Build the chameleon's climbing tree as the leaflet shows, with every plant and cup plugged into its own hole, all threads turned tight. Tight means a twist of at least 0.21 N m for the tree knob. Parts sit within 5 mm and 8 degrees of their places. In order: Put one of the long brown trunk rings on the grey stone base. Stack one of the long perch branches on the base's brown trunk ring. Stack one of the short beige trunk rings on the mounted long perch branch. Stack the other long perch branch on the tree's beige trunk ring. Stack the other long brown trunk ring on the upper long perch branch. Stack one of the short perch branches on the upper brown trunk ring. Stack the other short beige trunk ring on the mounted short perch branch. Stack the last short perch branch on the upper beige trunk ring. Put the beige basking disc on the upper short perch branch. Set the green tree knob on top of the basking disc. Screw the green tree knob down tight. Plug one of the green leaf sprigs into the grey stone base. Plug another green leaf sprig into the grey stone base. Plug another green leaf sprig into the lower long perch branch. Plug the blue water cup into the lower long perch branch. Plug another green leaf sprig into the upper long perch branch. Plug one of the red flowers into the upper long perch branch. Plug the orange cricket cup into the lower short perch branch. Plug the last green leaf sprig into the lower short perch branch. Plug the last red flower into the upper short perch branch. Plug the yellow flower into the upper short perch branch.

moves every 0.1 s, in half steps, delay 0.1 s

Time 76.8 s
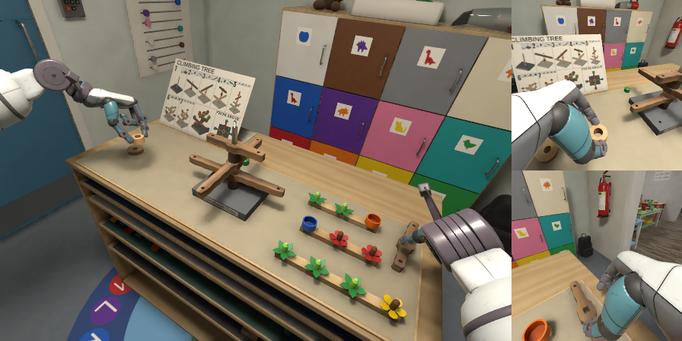C537 R613623352495585552599500511040t521516653i522600655m509554593e587588205 L415603432543585470443500418017t521469653i523419655m509444579e292587353

L593444474
L593442476500496500500
L593442474
L593442474e565486545
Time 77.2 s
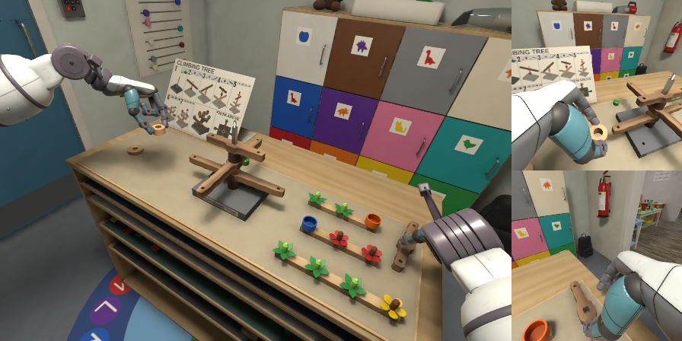C537 R613623352495585552599500511040t521516653i522600655m509554593e587588205 L434591427544585470444500417017t521469653i523419655m509444579e304587362

L593444474500498498500e568480544
L591442474e572478542
L591444474500498500500e574478540
L591444476502498500500
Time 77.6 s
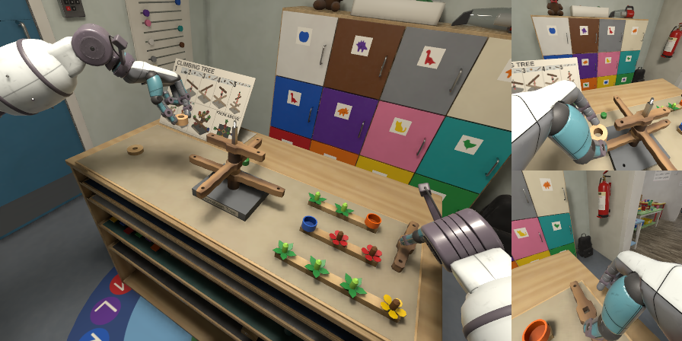C537 R613623352495585552599500511040t521516653i522600655m509554593e587588205 L454579421545585471445500416017t521469653i523419655m509444579e318584371

L593444476502496500500
L591442476
L583448477
L564460481500498498500e562472519
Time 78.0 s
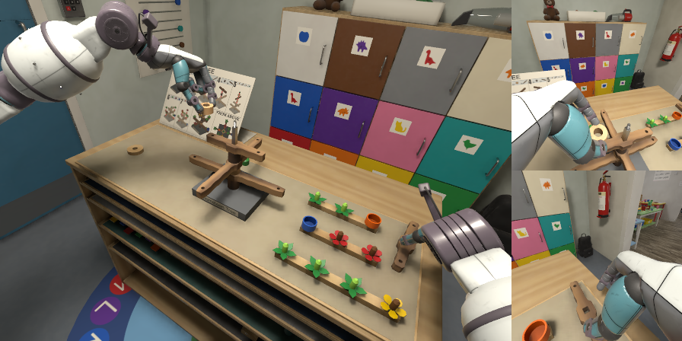C537 R613623352495585552599500511040t521516653i522600655m509554593e587588205 L473567417545585472447500415017t521469653i523419655m509444579e335578379

L543472489e539476510
L523486494
L506496499
L500502500500500500500
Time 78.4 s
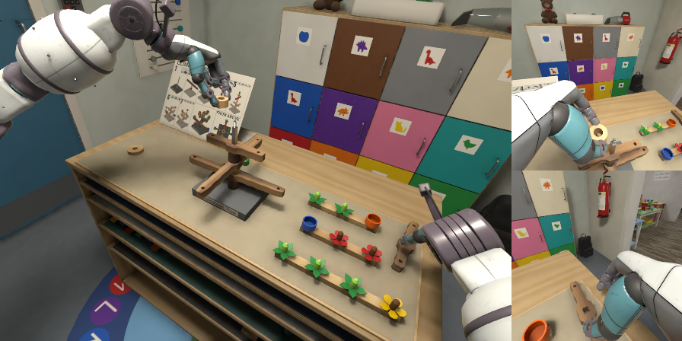C537 R613623352495585552599500511040t521516653i522600655m509554593e587587205 L481562414545585472448500415017t521469653i523419655m509444579e345574382

hold
L504500498
L521502488
L541508478
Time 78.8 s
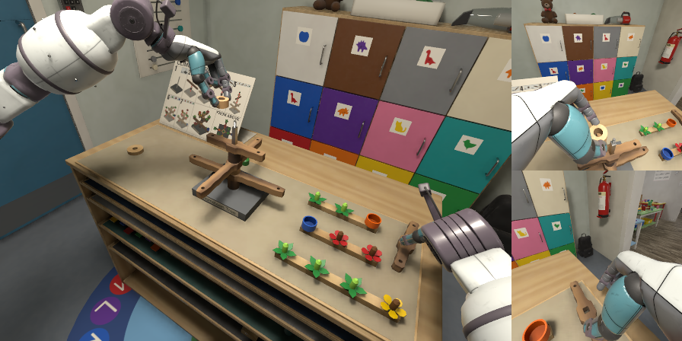C537 R613623352495585552599500511040t521516653i522600655m509554593e587587205 L482562414545585472448500415017t521469653i523419655m509444579e345574382

L547520475
L541530476
L524538486
L507540495
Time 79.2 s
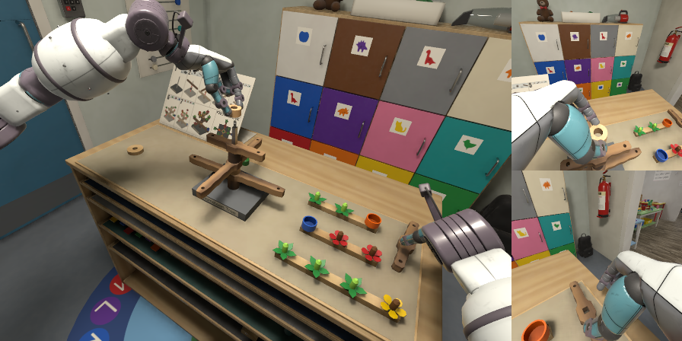C537 R613623352494585552599500511040t521516653i522600655m509554593e587587205 L491567409545585472448500415017t521469653i523419655m509444579e351575383

L500538502e490514499
L500536500e490512499
L500534500e486514497
L500536500
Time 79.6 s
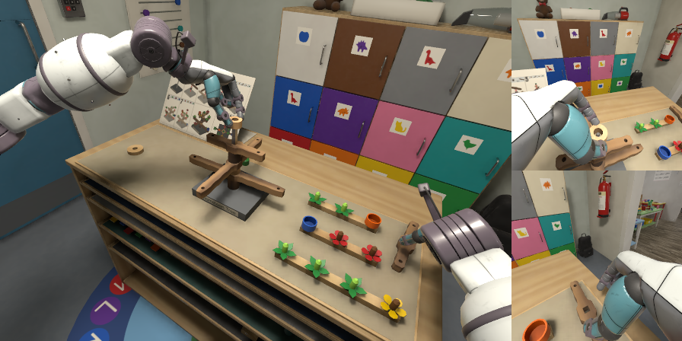C537 R613623352494585552599500511040t521516653i522600655m509554593e587588205 L491575409545585472448500415017t521469653i523419655m509444579e349579383

L498546500
L500558500t500493499i501507498
L502550500t500498500i500503500
L500536500t500501500i500499500
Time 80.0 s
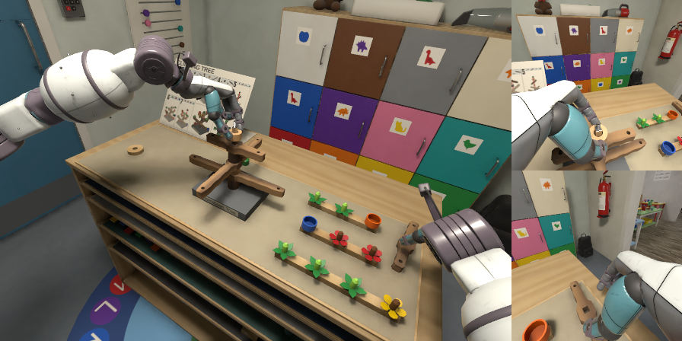C537 R613623352495585552599500511040t521516653i522600655m509554593e587587205 L491585409545585472448500415018t521469653i523419655m509444579e347583383

L498516500
Lt500501500i500499500
Li500499500
Lt500503500i499497500
Lt500506500i499491500m500501504
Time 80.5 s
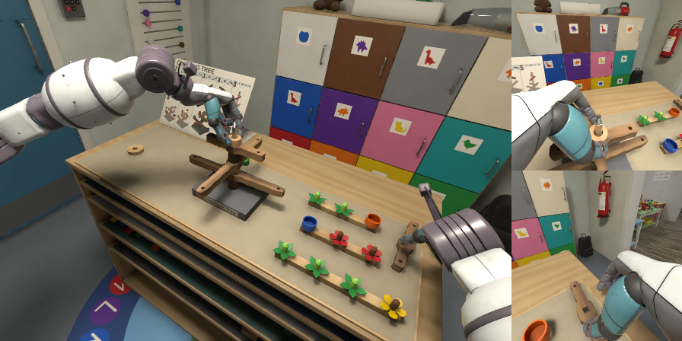C537 R613623352495585553599500511040t521516653i522600655m509554593e587587205 L491588409545585472448500415021t521471653i523417655m509444579e346586382

Lt500508500i499491500m500500507
Lt500505500m500500507
Lt501501500m500500508
Lm500501506
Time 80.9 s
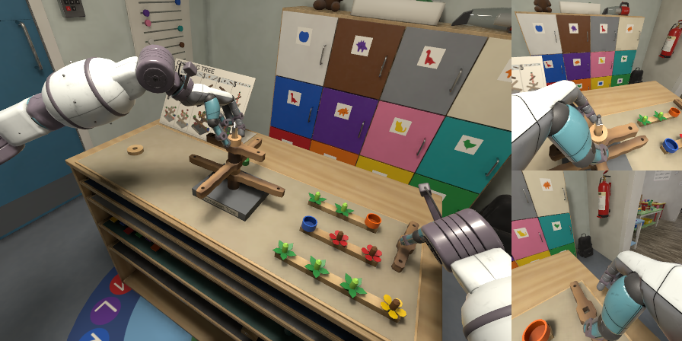C537 R613623352495585552599500511040t521516653i522600655m509554593e587587205 L491588409545585472448500415032t521478653i522408655m509444585e346586382

R500508504 L496490504t500499500m500501506
R497524514 L485470510
R496538520 L470456519500502500500t500502500i500498499
R496538520 L453454529500504502500t500505500i500495499e476476495
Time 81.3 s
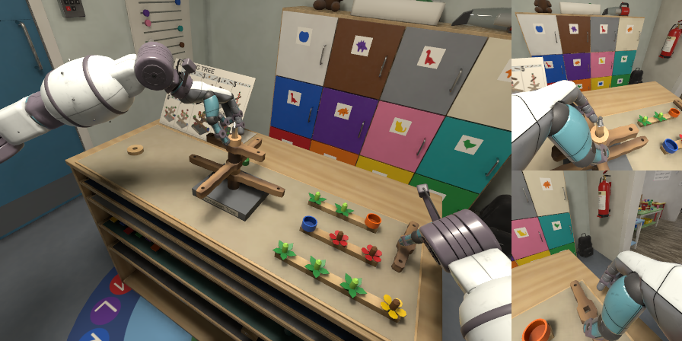C537 R613625353494585553599500511040t521516653i522600655m509554593e587588206 L489585410545585472448500415031t521477653i522407655m509446592e346585382

R498534518t500505500i499497500 L437472539502510502500t500508500i500491500e461484490
R498528516t501507500i500495500 L423504546504516504500t500508500i500491500e449504484
R498520514t500507500i500495500 L414532553505520507500t500506500e448516482
Ri500495500 L410548555505522507500i500498500e450520482
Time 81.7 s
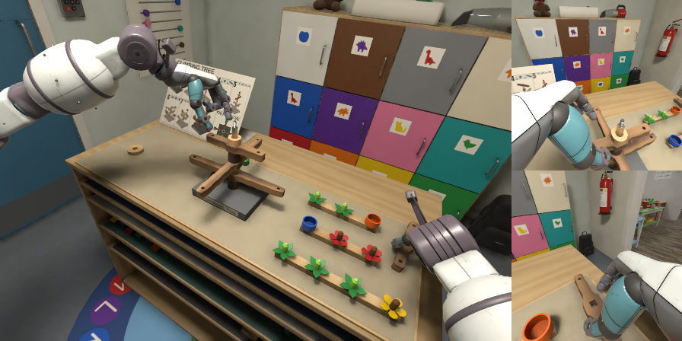C537 R613632357494585553599500511036t521520653i521597655m509554593e587591210 L477580417542586471442501419041t521484653i522399655m509446592e338582380

R500504502t500503500i501495500 L412546553505522507500e456516483
Rt500503500i501495500 L412546551505522507500e462518484
Rt500503500i500495500 L412542551505522507500e466516484
R500500500t500504500i499500500 L412548553505522507500e469518485
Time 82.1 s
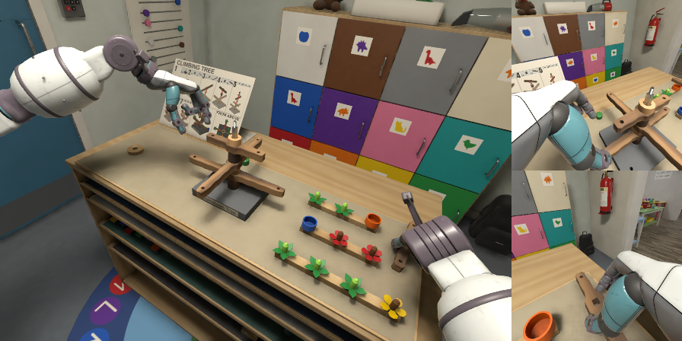C537 R612634358495585553599500511028t521524653i522592655m509554593e587592210 L458590428533589468430501429046t521487653i522397655m509446592e329586376

Rt500506499i500493499m500500499 L412546553505522507500e475512487
Rt501515497i502485497m500500496 L412546553505522507500e481510490
Rt502522495i504476494 L412546551508522505500e481510490
Rm500500496 L412546551508522505500
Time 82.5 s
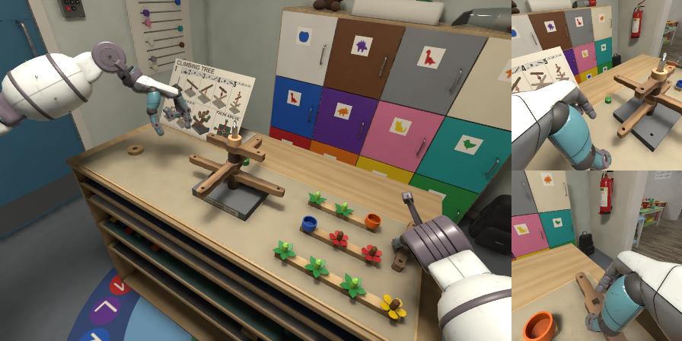C537 R612634358495585552599500511026t521526653i522590655m509554591e587592210 L439599439524592468419500441046t521487653i522397655m509446592e323589374

Rt502523495i504476495m500500496 L412546551508522505500
Rm500500496 L412546551508522505500
Rm500500496 L412548551507522507500
Rm500500496 L412546551508522505500e506502503
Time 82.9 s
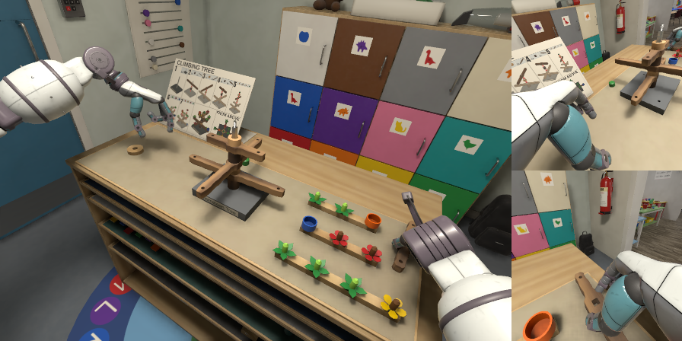C537 R612634358494585552599500511025t521527653i523589655m509554586e587592210 L420609449517594469411501455046t521487653i522397655m509446592e321592372

L412544551508522505500e510496505
Rm500500496 L414542549510522505500
L427538542508518505500
L446530532506514503500
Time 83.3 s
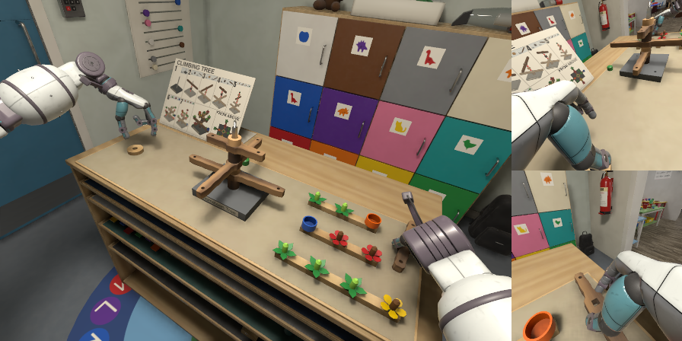C537 R612634358495585552599500511025t521526653i523589655m509555582e587592210 L401619460509596473405501469046t521487653i522397655m509446592e323593373

Ri502477494m500501498 L466518520504510502500
hold
hold
hold
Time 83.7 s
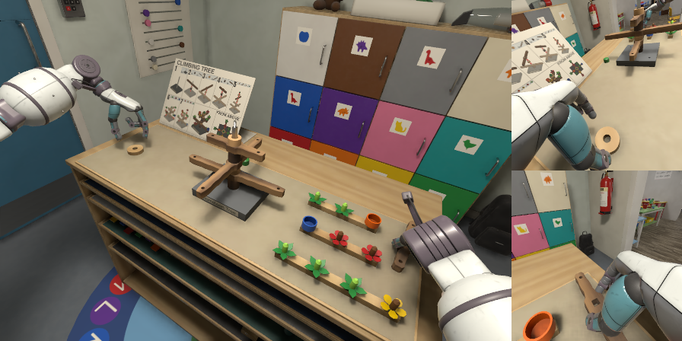C537 R612634358494585552599500511025t521526653i522589655m509555579e587592211 L393623465507596474403501476046t521487653i522397655m509446592e325593374

L500500500
R500490500
R500466500
R490442503
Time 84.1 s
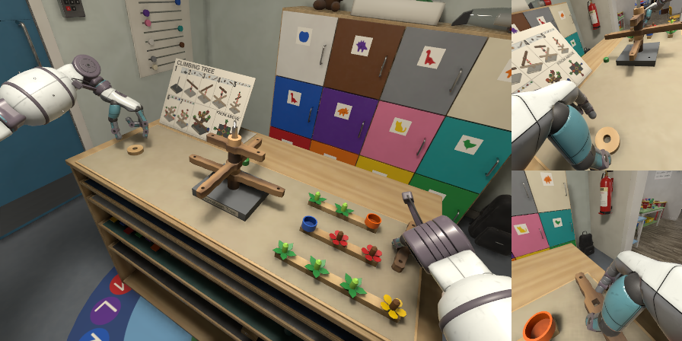C537 R612633358494585552599500511025t521526653i522589655m509556579e587591210 L393623465506597475403500476046t521487653i522397655m509446592e325593374

R471424509
R446420518500498500500e503474525
R423432526500496500500
R410446532500496500500
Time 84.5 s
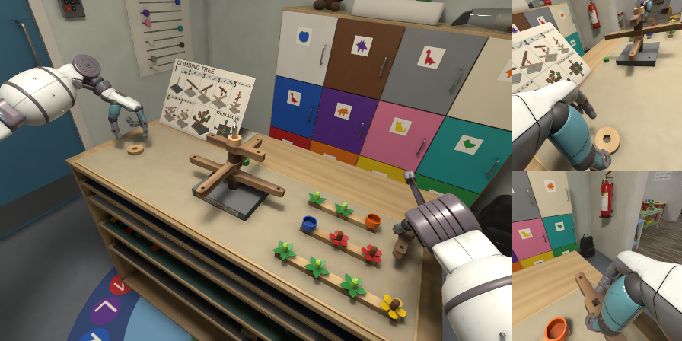C537 R607619360494585553599500511025t521526653i522589655m509556579e588588213 L393623465506597475403500476046t521487653i522397655m509446592e325593374

R406454534500496500500
R406452532500496500500
R406452532
R406452532500496502500
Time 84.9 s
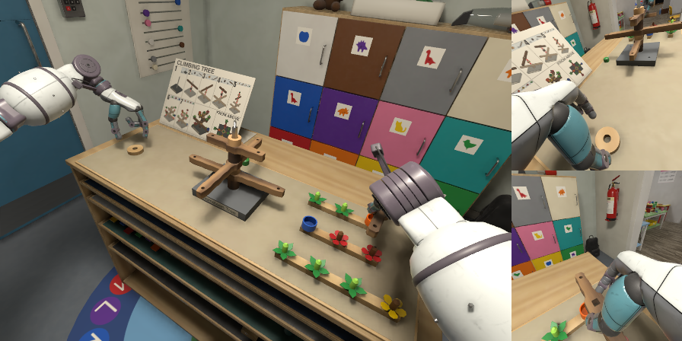C537 R585607367493585553599499514025t521526653i522589655m509556579e588585225 L393623465506597475403500476046t521487653i522397655m509446592e325593374

R406452532498494502500e493478564
R406452532498494500500e491476567
R406450532e488476571
R406454532500496500500e486482571
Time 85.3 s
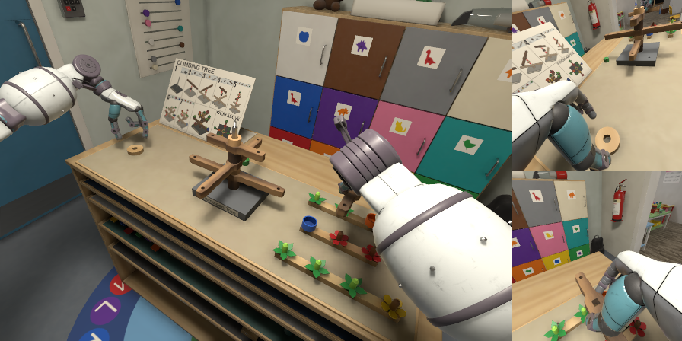C537 R568598373491585552599500517025t521526653i522589655m509556579e586582236 L393623465506597475403500476046t521487653i522397655m509446592e325593374

R406452532500496500500e482476574
R406452532500496500500
R406450532500496500500
R406452532500496500500
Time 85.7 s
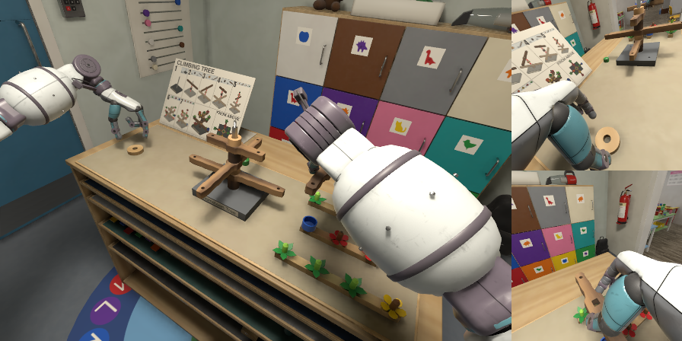C537 R548588379490585552598500519025t521526653i522589655m509556579e583577251 L393623465506597475403500476046t521487653i522397655m509446592e325593374

R406452532500496500500
R406454532500496500500
R406452532500496502500e462462574
R406452532500496500500e461434562
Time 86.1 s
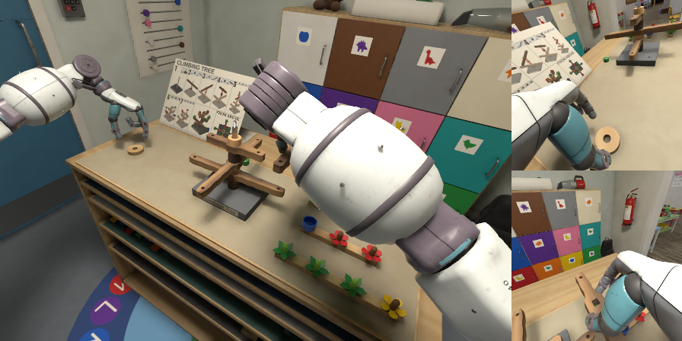C537 R528578386489585552598500522025t521526653i522589655m509556579e576572268 L393623465506597475403500476046t521487653i522397655m509446592e325593374

R406450530500496500500e455422560
R408450530500496500500e452414551 Le500502500
R412454529498496500500e453424547
R423456526500496500500e452424539
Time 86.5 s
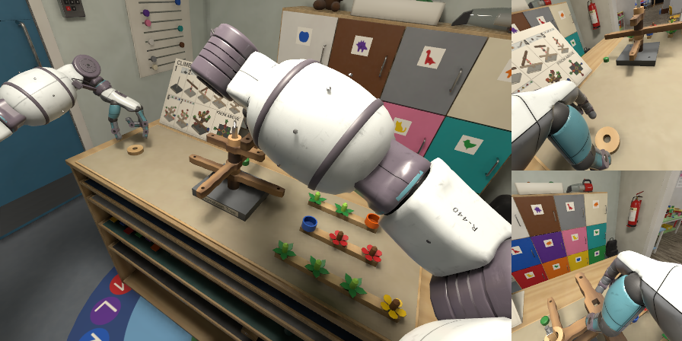C537 R508569392487585551597500524025t521526653i522589655m509556579e567557281 L393623465506597475403500476046t521487653i522397655m509446592e325593374

R442470518e463440524
R464482512
hold
hold
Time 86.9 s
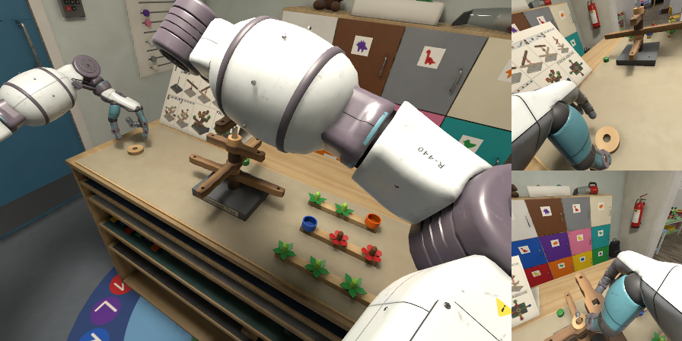C537 R495562396487585551597500526025t521526653i522589655m509556578e558545287 L393623465506597475403500476046t521487653i522397655m509446592e325593374

hold
R500500500500498500500
hold
hold
